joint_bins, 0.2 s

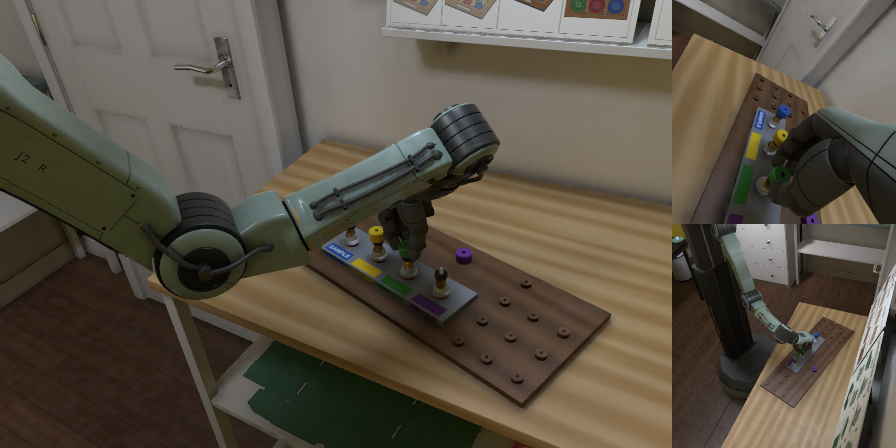R joints 17 28 75 38 -104 -86, 628 -40 893, 0 0 -100, 19 98 0, 18, tips 19 37 148, 31 74 150, 8 74 150, -14 51 68. Torso joints 706. Base. Camera 142 -632 1473, 43 70 -57, 80 -58 -12

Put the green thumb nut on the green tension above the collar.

129 107 162 119 156 188 8 128 128 128 128 128 128 128 128 128 128 128 128 128 128 128 128
